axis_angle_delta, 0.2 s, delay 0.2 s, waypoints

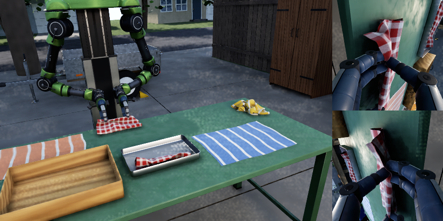R 369 -77 51, 77 0 -64, -64 0 -77, 0, tips 0 -5 143, 12 7 145, -12 7 145. L 376 60 53, 77 0 -64, 64 0 77, 0, tips 0 6 142, 12 -6 145, -12 -6 145. Base. Camera 1791 -231 673, -86 33 -39, 38 92 -5

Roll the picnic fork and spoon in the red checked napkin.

right position: -0.8 -0.1 -2.0; thumb: 0.0 0.8 -0.4; index: 0.0 -0.7 -0.3; middle: 0.0 -0.7 -0.3
left position: -0.8 -0.1 -1.8; rotation: -0.63 0.71 0.32 0.1; gripper: 0.1; thumb: 0.0 -0.7 -0.3; index: 0.0 0.7 -0.3; middle: 0.0 0.6 -0.2
base: 0.0 0.0 0.0
